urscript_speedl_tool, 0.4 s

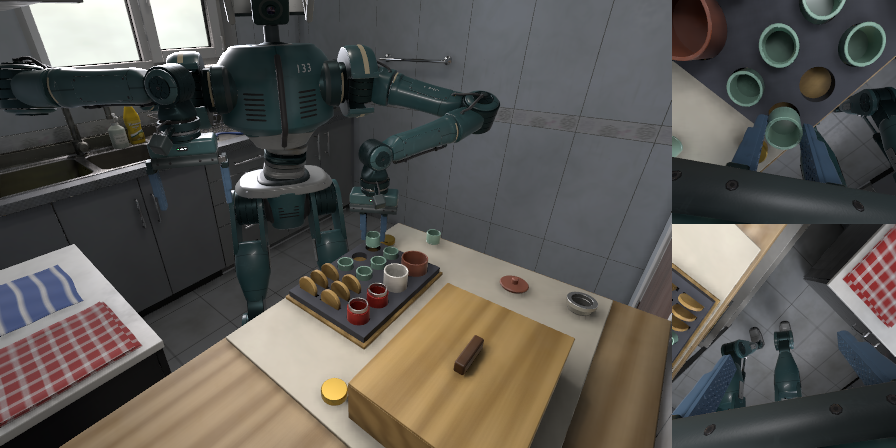R -277 288 636, 0 100 0, -98 0 -22, 110. L 82 465 785, 0 100 0, -98 0 21, 36. Base. Camera 534, -1 48 88, 100 3 0

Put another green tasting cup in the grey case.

speedl(in_tool([0.000, 0.000, 0.000, 0.00, 0.00, 0.00]), a=5) # right
rq_move(0) # right
speedl(in_tool([0.000, -0.002, 0.011, 0.02, 0.00, 0.00]), a=5) # left
rq_move(186) # left
set_base([0.000, 0.000, 0.000])
